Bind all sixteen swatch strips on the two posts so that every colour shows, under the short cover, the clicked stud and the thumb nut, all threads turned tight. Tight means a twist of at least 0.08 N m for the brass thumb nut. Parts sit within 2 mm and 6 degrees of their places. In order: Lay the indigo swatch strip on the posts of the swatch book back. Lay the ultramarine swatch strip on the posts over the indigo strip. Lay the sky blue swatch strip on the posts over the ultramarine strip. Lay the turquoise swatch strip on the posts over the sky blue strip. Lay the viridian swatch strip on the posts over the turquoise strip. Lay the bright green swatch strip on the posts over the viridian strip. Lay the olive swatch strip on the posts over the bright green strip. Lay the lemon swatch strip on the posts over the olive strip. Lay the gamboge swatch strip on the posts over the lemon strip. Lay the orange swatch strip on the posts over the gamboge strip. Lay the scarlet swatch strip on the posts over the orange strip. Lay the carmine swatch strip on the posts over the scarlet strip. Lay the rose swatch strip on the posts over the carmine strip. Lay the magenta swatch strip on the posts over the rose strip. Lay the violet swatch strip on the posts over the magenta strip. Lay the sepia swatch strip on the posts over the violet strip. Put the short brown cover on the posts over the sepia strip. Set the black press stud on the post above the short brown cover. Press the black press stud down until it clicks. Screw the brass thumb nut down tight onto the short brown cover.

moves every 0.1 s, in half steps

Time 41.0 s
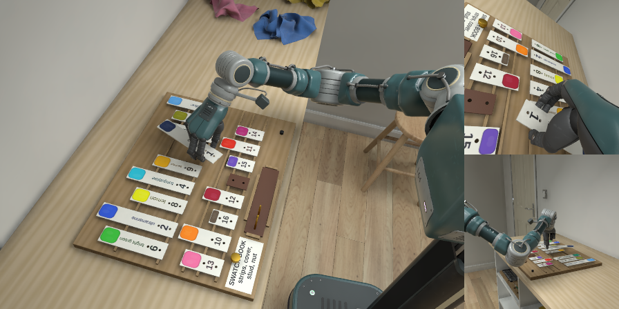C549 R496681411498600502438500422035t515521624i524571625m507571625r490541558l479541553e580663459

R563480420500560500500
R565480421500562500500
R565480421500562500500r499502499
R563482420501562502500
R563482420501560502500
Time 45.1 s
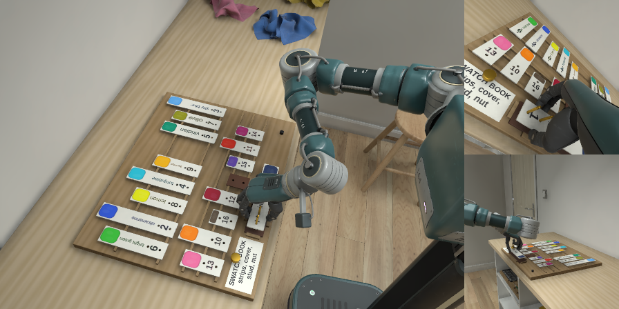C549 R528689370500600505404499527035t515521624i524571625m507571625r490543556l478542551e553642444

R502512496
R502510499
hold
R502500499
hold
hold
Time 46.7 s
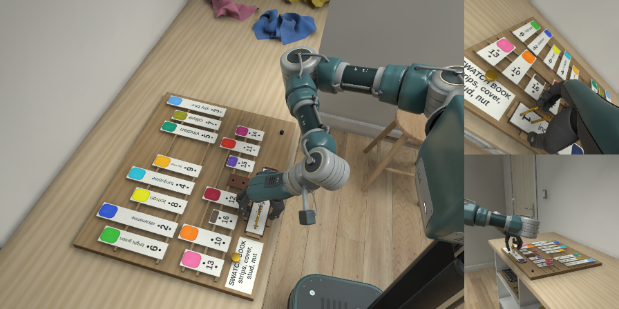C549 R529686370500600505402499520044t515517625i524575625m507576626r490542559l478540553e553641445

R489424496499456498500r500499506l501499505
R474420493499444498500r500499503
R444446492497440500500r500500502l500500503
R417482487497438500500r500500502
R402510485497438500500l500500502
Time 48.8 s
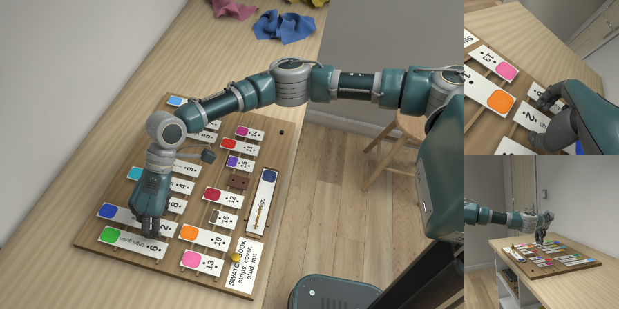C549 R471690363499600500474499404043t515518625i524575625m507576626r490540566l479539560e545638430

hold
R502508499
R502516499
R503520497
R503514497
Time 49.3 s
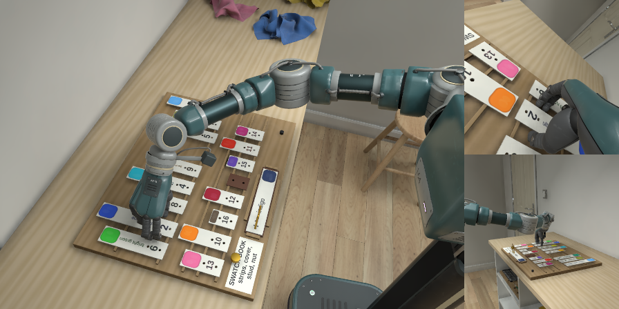C549 R471692363499600500474500404043t515518625i524575625m507576626r490540566l479539560e545639430

R503508497
hold
hold
Rt500503500i500497500m500497500
Rt500506500i500495500m500494500
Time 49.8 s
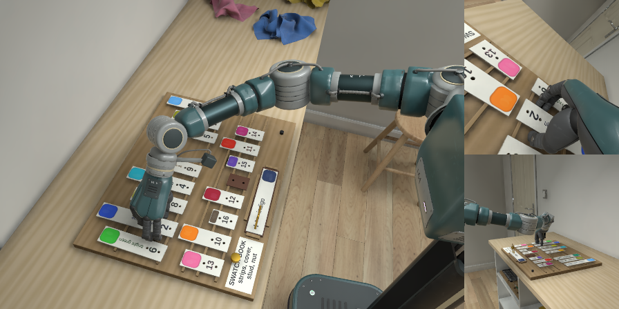C549 R472693363499600500474500404040t515519625i524574625m507574626r490540566l479539560e545640429

Ri500495500
Rt500501500i500495500m500499500
Rt500505499i500498500m500497499
Rt501512498i499496499m499495498r500500498l500500498
Rt501519496i499493498m499492497r500500497
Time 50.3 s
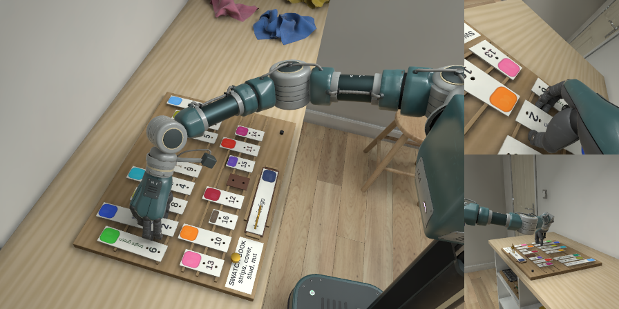C549 R472693363499600500474500404036t515520625i524571626m506571625r490540565l479539559e545639429

Rt502520495i499492498m499491497l501500497
R502500499i499492498r500500497
R502490499i499491498r500500497l501501497
R503478497500504500500t501518496
R509458498501516502500r500500497l500500498
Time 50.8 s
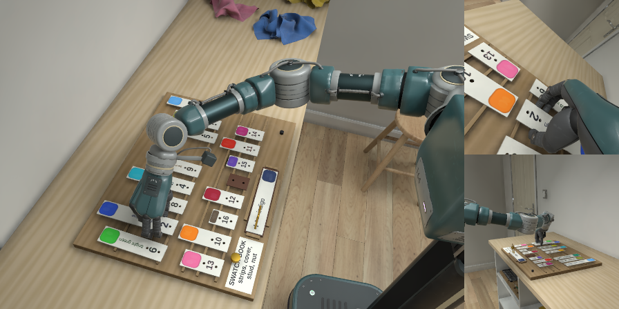C549 R472691363500600500472500404035t515521624i524571625m506571625r490540561l479540555e545639430

R518446500501530502500l500500498e507460543
R541446505501546502500r500501497l500500498e522456568
R566458508501556502500e535458580
R583470507501560502500r500501498l500501498e537464573
R588476506500562500500e531468557
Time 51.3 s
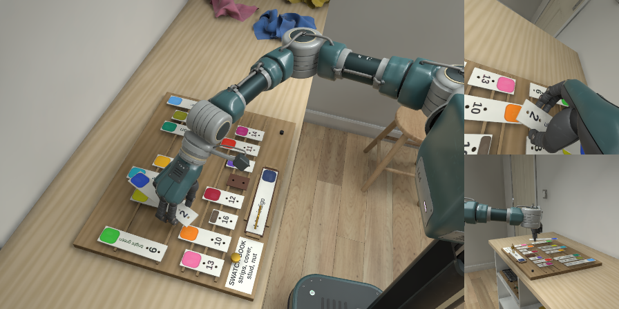C549 R485680365498600502434500425035t515521624i524571625m506571625r490541557l478540552e551629446

R588478506500562500500e527478542
R586478507500562500500t500518496r500502499l500501499e522484533
R586478507500562500500
R584480508502564499500
R584478508502564499500
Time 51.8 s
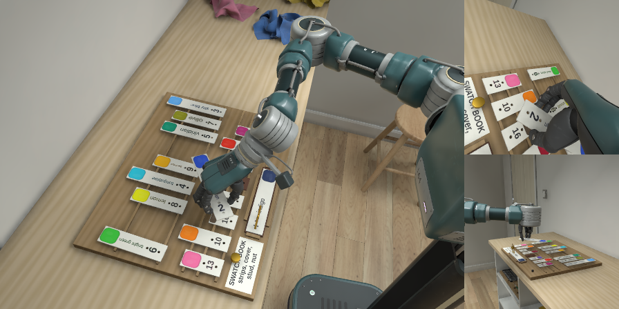C549 R507675368498600502404499471035t514521624i524571625m506571625r490543556l478542551e556625454

R586482507503562500500
R586488507503562500500
R583496507504560499500e472504463
R569512505503552497500e474510459
R549526504503542497500e478510464
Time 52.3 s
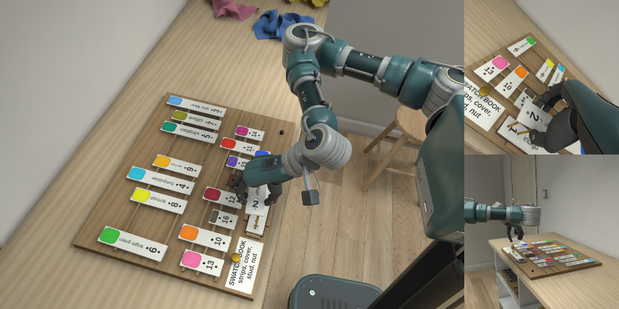C549 R526674370499600503402498520035t514521624i524571625m506571625r490543556l478542551e552626447

R527528501502526499500e485498476
R510520500502512499500e491488486
R503510497
hold
hold
hold
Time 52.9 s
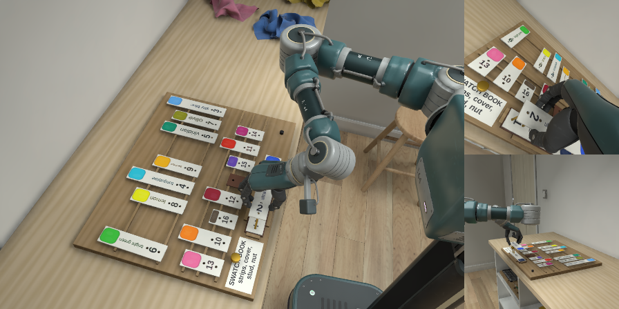C549 R528678370500600504404499528035t514521624i524571625m506571625r490543556l478542551e549626444

hold
R502504496500498500500
R502508496
R503512497
R502512499498500501500
R502512499
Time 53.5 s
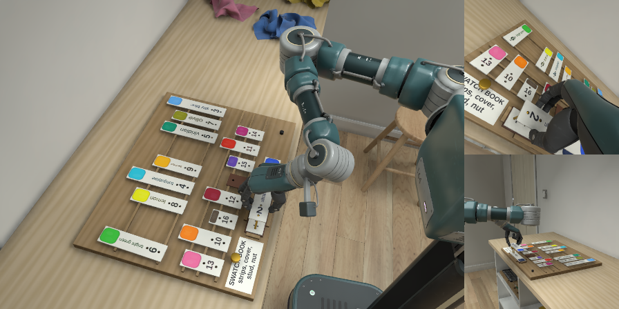C549 R529680370500600504404499527035t514521624i524571625m506571625r490543556l478542551e550627444

R503510497
R502510496
R502512496
R502512499
R502512499
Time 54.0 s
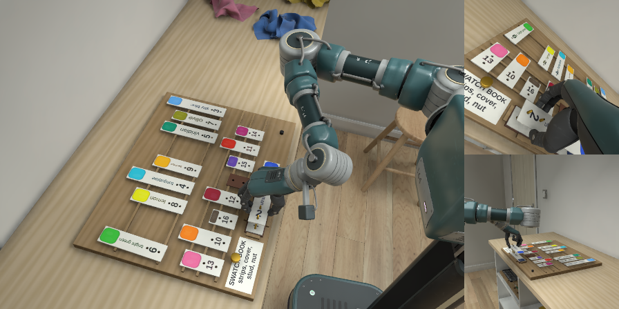C549 R529683370500600503404499527035t514521624i524571625m506571625r490543556l478542551e550629444

R502512499
R503512497
R503510497
R502510499
R500512497
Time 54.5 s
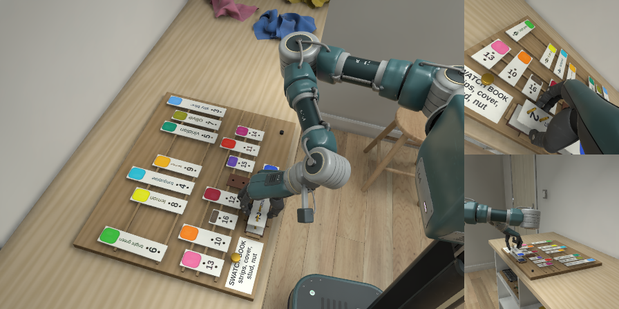C549 R529686370500600503404499527035t514521624i524571625m506571625r490543556l478542551e550631444

R502512499
R503512497
R503512497
R502512496
R500512497
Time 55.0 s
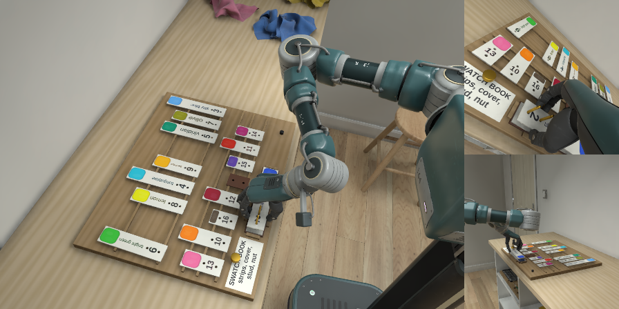C549 R529690370500600503404499528035t514521624i524571625m506571625r490543556l478542551e551633444

R502510499
R502506499
R503502497
hold
hold
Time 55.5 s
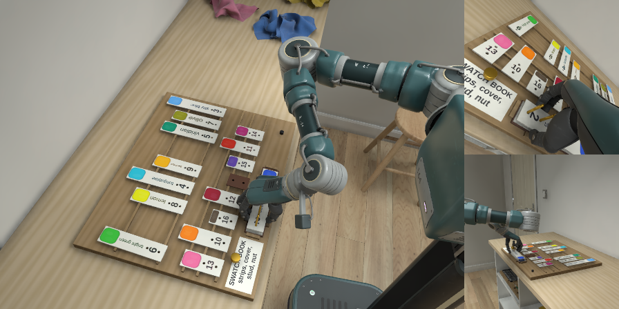C549 R529691370500600503404499528035t514521624i524571625m506571625r490543556l478542551e551634444

R502500499t502515497i499492498m501493498
R502502499t501506499i500497499m500497499
Rt500499500i500501500m500501500
R503502497i500501500m499501500
Rt500498500i500502500m500502500
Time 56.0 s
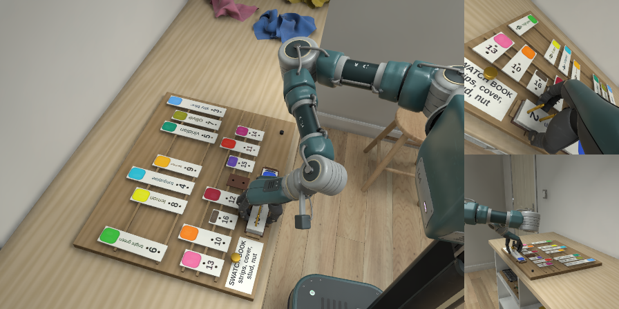C549 R529692370500600503404499527039t515519624i524573625m506573626r490543556l478542551e551634444

R503496497t500498500i500502500m500502500
R502488499t500498500i500502500m500502500e498486501
R500480503500496500500
R493480523500484500500i500501500r500499502l500499501
R484484550500470500500r500497503l501498505
